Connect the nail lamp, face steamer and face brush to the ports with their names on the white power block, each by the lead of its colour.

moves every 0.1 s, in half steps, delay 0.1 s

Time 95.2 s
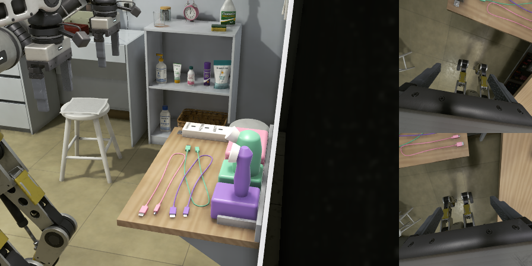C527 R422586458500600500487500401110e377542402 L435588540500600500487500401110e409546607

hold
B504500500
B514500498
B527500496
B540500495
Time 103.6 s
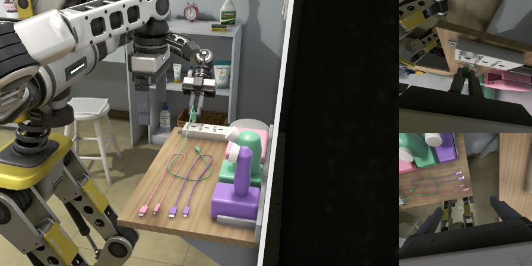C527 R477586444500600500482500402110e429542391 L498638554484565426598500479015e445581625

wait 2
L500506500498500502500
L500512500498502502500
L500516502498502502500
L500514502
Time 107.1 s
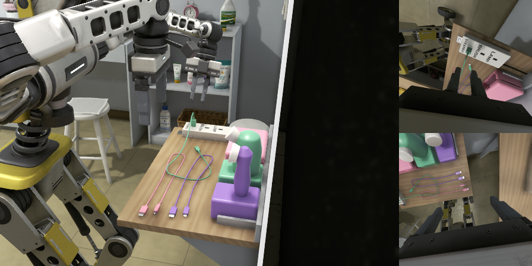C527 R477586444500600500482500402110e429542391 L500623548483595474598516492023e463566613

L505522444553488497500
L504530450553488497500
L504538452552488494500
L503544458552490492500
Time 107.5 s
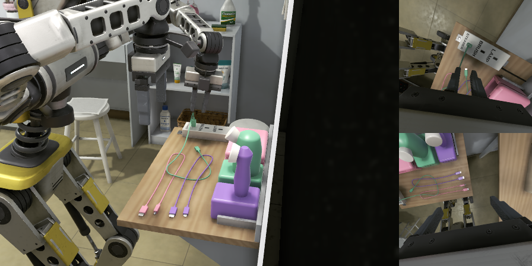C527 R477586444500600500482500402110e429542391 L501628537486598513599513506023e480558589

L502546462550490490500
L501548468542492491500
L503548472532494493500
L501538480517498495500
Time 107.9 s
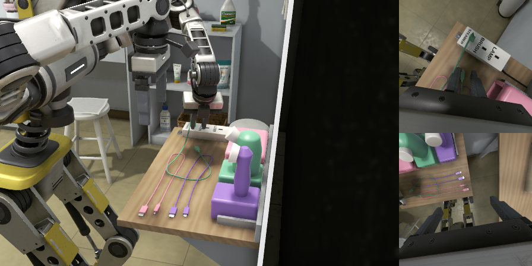C527 R477586444500600500482500402110e429542391 L501639529491589545599502516023e489560565

L500526488e507510469
L501514494500500500500
L501508496
hold
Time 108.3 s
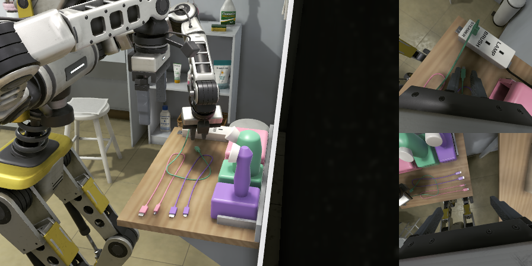C527 R477586444500600500482500402110e429542391 L501644526492586550599500517023e490562560

L500500500
hold
hold
L500514500
L500528500
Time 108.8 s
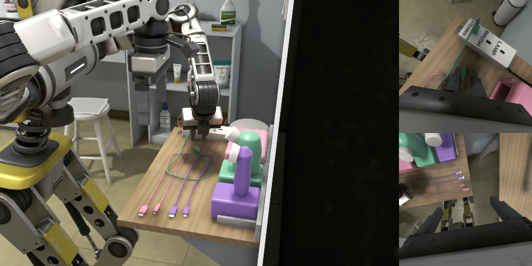C527 R477586444500600500482500402110e429542391 L501644526492587549599500517023e490562560

L498534500
L498532500
L500526500
L500516500
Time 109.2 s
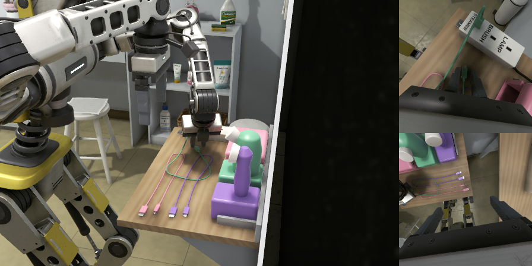C527 R477586444500600500482500402110e429542391 L501651526491587549599500517023e491566559

L500508500
L500504500498502500476
hold
L500500500500500500500
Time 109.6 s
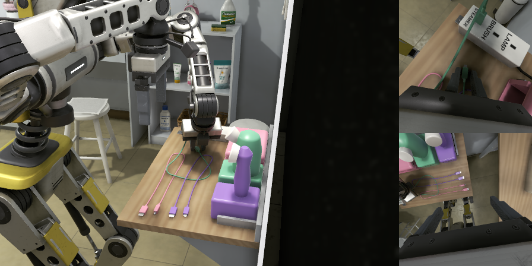C527 R477586444500600500482500402110e429542391 L501653526492587549599500516012e491567559

hold
L500496498
L500482490
L501466480498506500500
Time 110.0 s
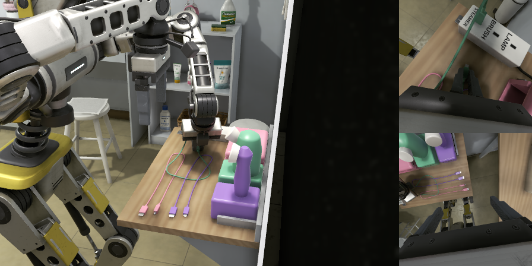C527 R477586444500600500482500402110e429542391 L501652526492587549599500516012e491566558

L505468468491526503500
L506476463485544506500
L504486462483554505500
L504490464483558503500
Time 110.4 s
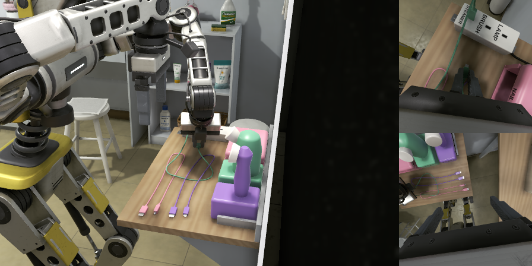C527 R477586444500600500482500402110e429542391 L502646519500590543600503493012e490563558

L504492464486558502500e495486503
L506494464488558500500e496486501
L506496464490558498500e498490502
L506498466490558496500e498492502
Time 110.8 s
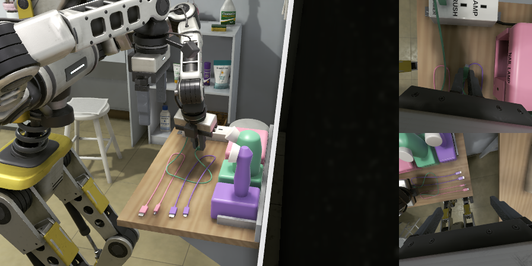C527 R477586444500600500482500402110e429542391 L503644511516594530587501451012e490560559

L506500466493558495500
L508500465497558493500
L508500465499560492500
L508500465500560490500
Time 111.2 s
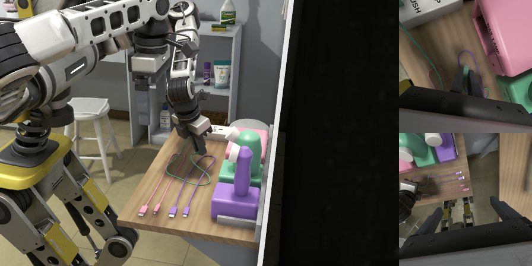C527 R477586444500600500482500402110e429542391 L504644503530594516557496418012e489559558

L507502467500558488500
L507504467502556486500
L509504467505556483500
L510504465507556481500
